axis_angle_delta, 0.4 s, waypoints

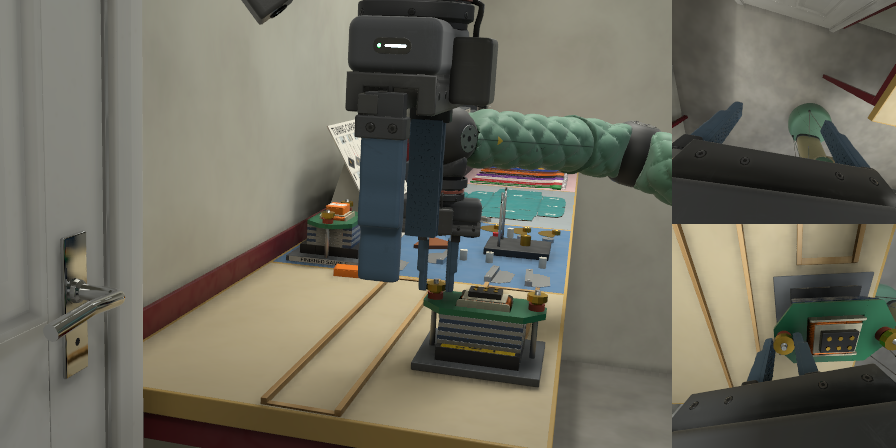R 691 -236 108, 0 0 -100, -98 -18 0, 26. L 606 470 320, 0 0 -100, 0 -100 0, 110. Base. Camera 512 951 422, 26 -95 -19, -96 -28 4

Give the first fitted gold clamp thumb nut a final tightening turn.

right position: 0.0 0.0 0.0; rotation: 0.04 0.08 -1.00 0.3; gripper: 3.8
left position: 0.0 0.0 0.0; rotation: 0.50 -0.86 0.09 0.1
base: 0.0 0.0 0.0
